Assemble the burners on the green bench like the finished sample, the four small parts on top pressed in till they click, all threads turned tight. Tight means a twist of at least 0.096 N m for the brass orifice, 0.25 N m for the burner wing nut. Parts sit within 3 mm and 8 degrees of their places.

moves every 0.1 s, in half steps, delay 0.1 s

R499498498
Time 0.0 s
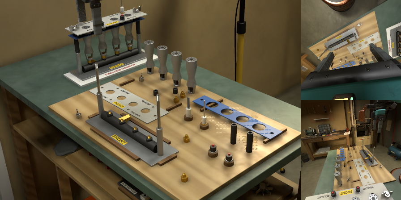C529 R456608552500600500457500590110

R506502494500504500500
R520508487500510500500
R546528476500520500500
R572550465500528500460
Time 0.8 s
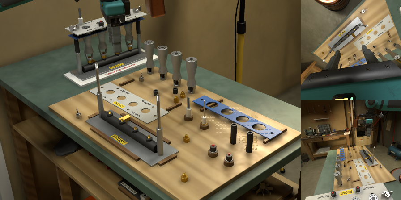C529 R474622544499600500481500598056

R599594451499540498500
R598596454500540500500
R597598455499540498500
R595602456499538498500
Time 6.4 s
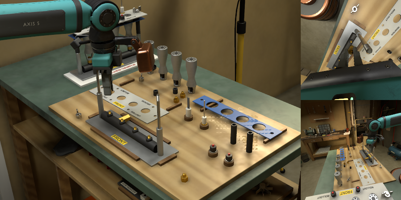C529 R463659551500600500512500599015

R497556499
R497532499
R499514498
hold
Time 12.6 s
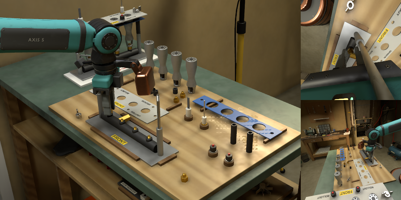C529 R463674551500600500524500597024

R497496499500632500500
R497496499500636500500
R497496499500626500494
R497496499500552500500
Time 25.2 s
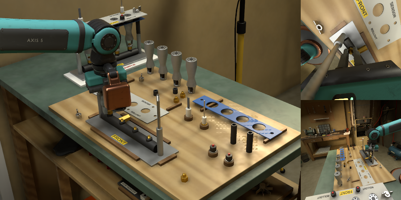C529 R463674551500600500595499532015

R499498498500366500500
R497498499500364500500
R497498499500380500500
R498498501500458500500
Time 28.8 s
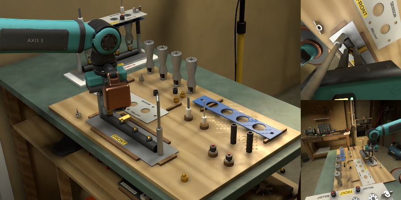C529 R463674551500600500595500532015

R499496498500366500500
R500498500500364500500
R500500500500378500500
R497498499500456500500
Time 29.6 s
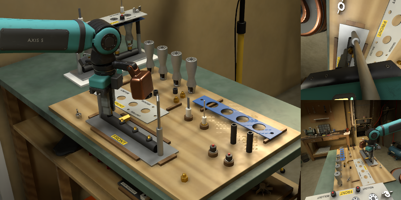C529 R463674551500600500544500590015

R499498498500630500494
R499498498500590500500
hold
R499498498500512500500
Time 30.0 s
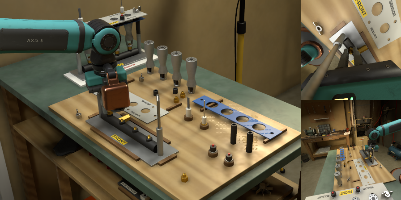C529 R463674551500600500597499524015

hold
hold
R499498498500502500510
R499498498500498500509
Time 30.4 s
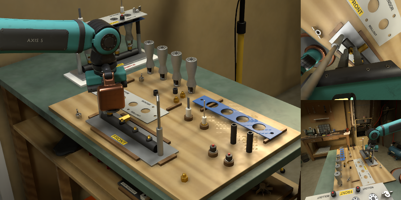C529 R463674551500600500598500519015

R499498498500468500500
R497496499500432500500
R497496499500406500500
R498498501500398500500
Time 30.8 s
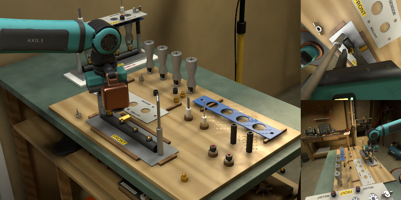C529 R463674551500600500594500535024

R500498500500396500500
R499498498500396500500
R499498498500396500500
R497498499502412499500
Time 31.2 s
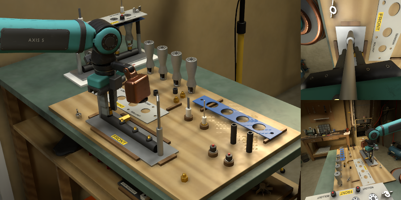C529 R463674551499600500554500584024

R497498499502480499500
R497498499501558497486
R499498498500614500500
R499498498500634500500
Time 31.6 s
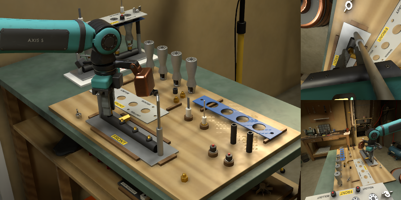C529 R463674551500600500535500594019

R499498498500636500500
R499498498500626500500
R499498498500574500494
R499498498500516500500
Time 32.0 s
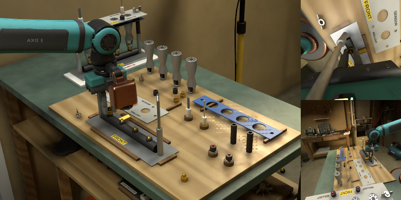C529 R463674551500600500592499539015

R499498498500472500500
R499498498500458500500
R499498498500454500500
R499498498500452500510
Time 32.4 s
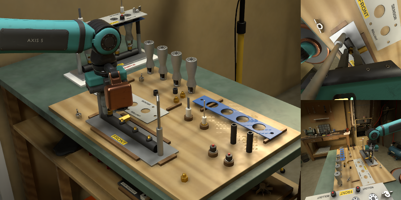C529 R463674551500600500592500540015

R499498498500428500509
R499498498500398500500
R497496499500374500500
R497498499499376498500
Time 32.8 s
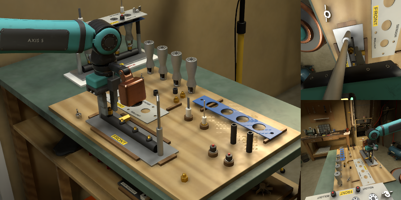C529 R463674551500600500567500574024

R497498499499448498500
R499498498500538500486
R499496498502608499500
R499496498502632499500
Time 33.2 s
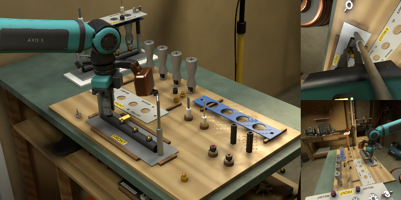C529 R463674551500600500534500594017

R499496498500636500500
R499496498500630500493
R499496498500580500500
R499496498500520500500
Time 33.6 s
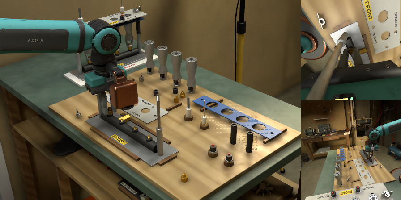C529 R463674551500600500592500540017

R498496501500474500500
R498496501500458500500
R497496499500456500494
R499498498500452500510
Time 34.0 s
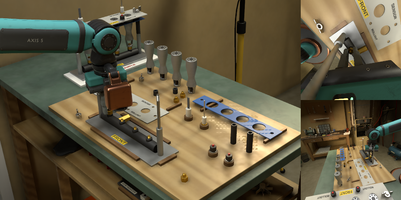C529 R463674551500600500592500539015

R499498498500430500509
R499498498500400500500
R498498501500376500500
R498498501500372500500
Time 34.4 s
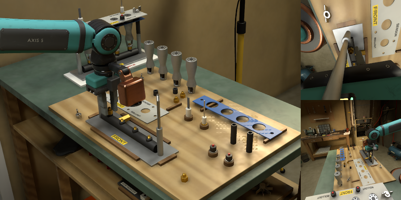C529 R463674551500600500569500573024

R497498499500440500500
R499498498500530500486
R499498498502602499500
R499498498502630499500
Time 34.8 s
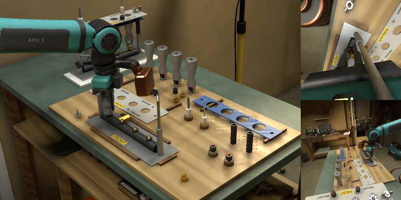C529 R463674551500600500526500596017

R499498498500636500500
R499498498500634500494
R499498498500588500500
R499498498500482500500
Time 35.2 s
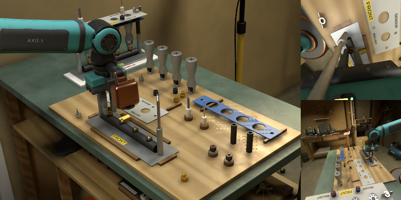C529 R463674551500600501591500542015

R497498499500448500504
hold
hold
hold
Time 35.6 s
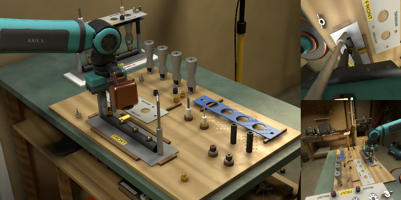C529 R463674551500600501587500549016

R499498498500512500490
R499498498500526500500
R499498498500536500500
R497498499500540500500
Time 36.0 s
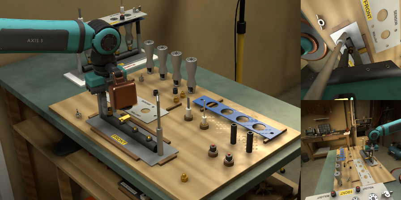C529 R463674551500600501590500544015

R497498499500540500500
R497498499500540500500
R499498498500528500500
hold
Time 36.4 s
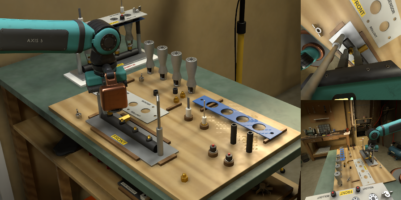C529 R463674551501600501597499522016

hold
hold
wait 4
R501498497500502500514
hold
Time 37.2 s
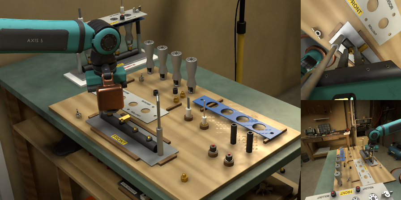C529 R463674551500600500599499517016

hold
R497498499500502500500
R497484499
R497464499
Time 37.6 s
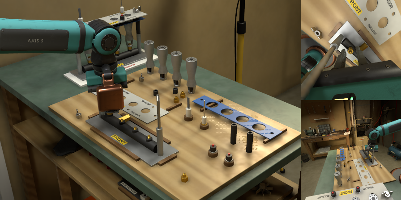C529 R463674551500600500599500516030

R503440493500498500500
R511424484500492500500
R525414461500482500500
R541408437500472500500
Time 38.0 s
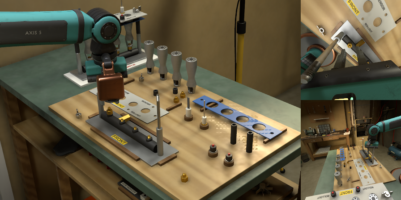C529 R464664550500600500598500519030

R555410417500464500500
R565414406500458500500
R569422399500454500500
R572428395500452500500
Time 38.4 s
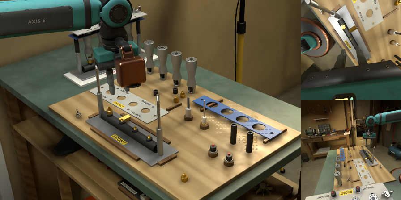C529 R474648536500600501592500540030

R572438392500450500500
R575446389499448498500
R575458386499448498500
R579470384497448499500
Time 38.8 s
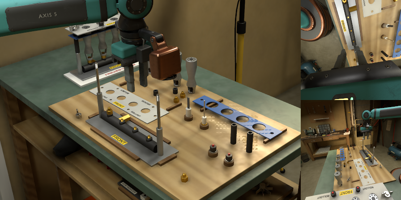C529 R486639519499600501578500563030

R579488384497448499500
R580512385497446499500
R572542392499450498500
R564572405499456498500
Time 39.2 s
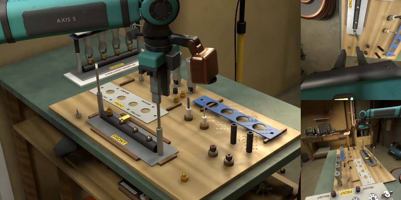C529 R502636496499600500550500587030

R550602425499466498500
R535622446499474498500
R522630468500484500500
R510626482
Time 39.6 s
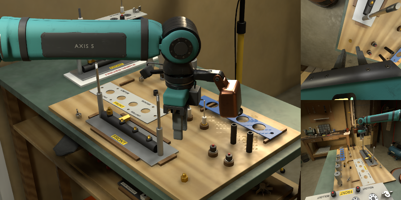C529 R511655483500600500530500595030

R503608493499496498500
R499582498499498498500
R498550501
R498524501
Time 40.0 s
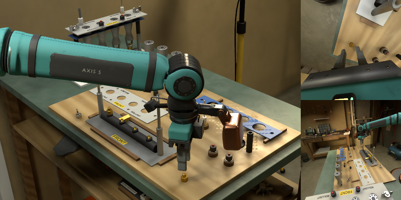C529 R512673481500600500528500596030

R497508502
R497500502
hold
hold
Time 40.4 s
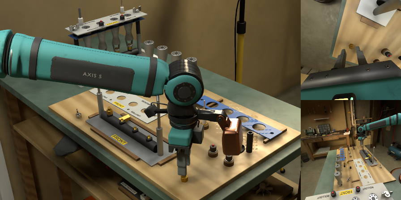C529 R512676481500600500528500596030

hold
hold
R497496502
hold
R497496502
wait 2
R498510501500498500500
R499524503500496500500
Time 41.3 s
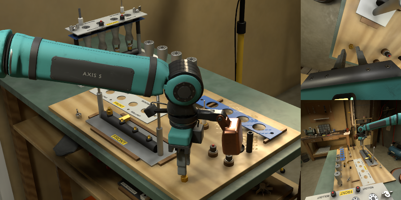C529 R512676482500600500528500596030

R499532503
R499530503
R496522500
R496518500
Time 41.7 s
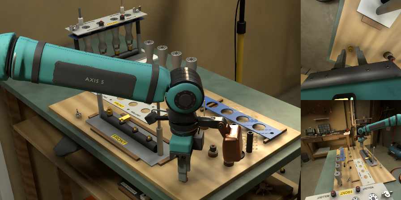C529 R513681482499600500526500597030

R498510501
R498504501
hold
R496498500500500500480
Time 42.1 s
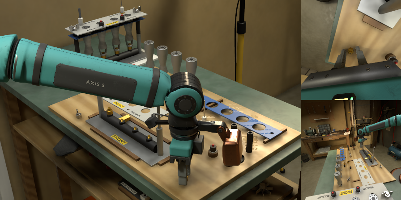C529 R513684482500600500526500597030

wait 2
R498496501
hold
R498496501499500498494
hold
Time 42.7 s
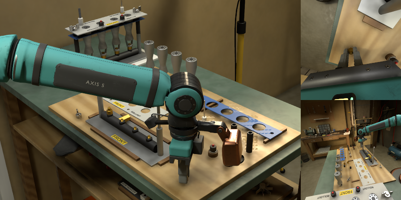C529 R512684482500600500526500597015

hold
R498498501500500500500
hold
hold
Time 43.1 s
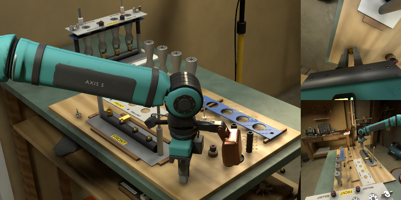C529 R512684482500600500526500597015

hold
R497470502
R497440502
R494398506500496500500
R492370510500492500500
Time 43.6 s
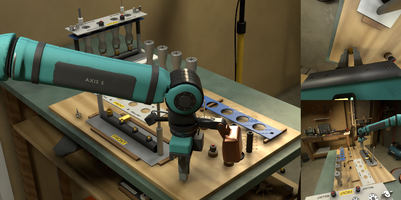C529 R512680482500600500526500597015

R485354518500486500500
R477348528500480500500
R468354543500468500500
R457362559500456500500
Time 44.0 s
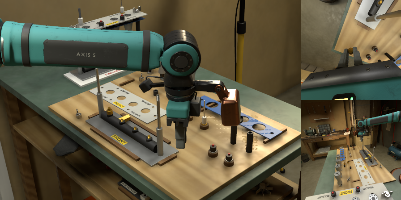C529 R511656485500600500519500598015

R444388581500442500500
R432414596501430502500
R423452608501420502500
R421484612501416502500
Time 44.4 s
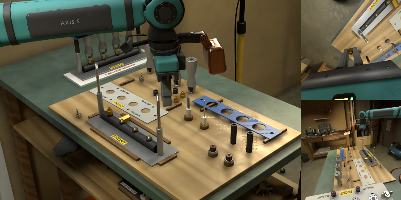C529 R502635497500600499486501599015

R420516615503416501500
R422540614503418501500
R423562608503420501500
R427578603500424500500
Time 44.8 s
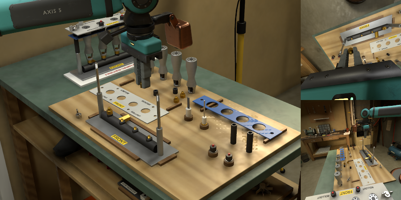C529 R488636517500600500439500579015

R432594596500428500500
R438606587503436501500
R454614563503452501500
R470610539503470501500
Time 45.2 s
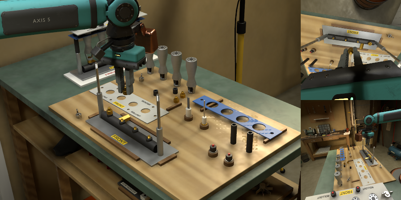C529 R476651535500600499411501545015

R485592518
R493566507
R496536500
hold
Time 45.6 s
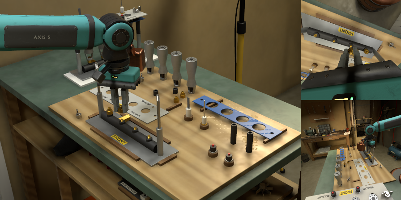C529 R472668540500600500405500533015

R499502498
hold
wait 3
R499500498
hold
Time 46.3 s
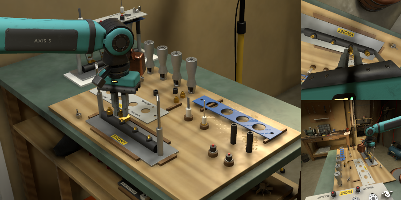C529 R472670540500600500405500533015

hold
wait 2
R497500499
R497504499
R497506499
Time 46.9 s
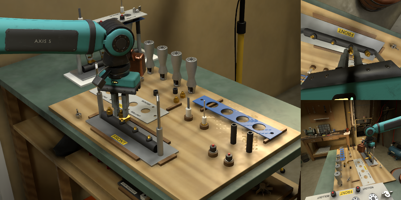C529 R472671540500600500405500533015

R499508498
R499510498
R499510498
R497506499
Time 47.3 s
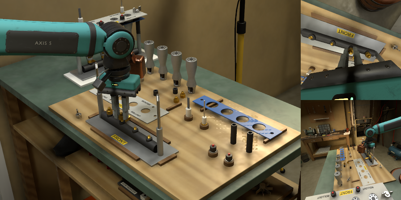C529 R472673539500600500405500533015

hold
hold
R497500499500546500500
R497500499500592500500
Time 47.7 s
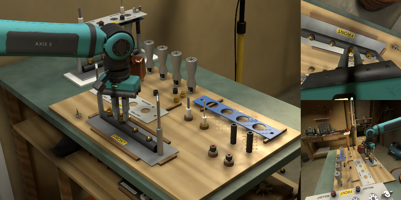C529 R472673540500600500405500533015

R497500499500628500500
R497498499500634500500
R497498499500636500500
R497498499500620500500
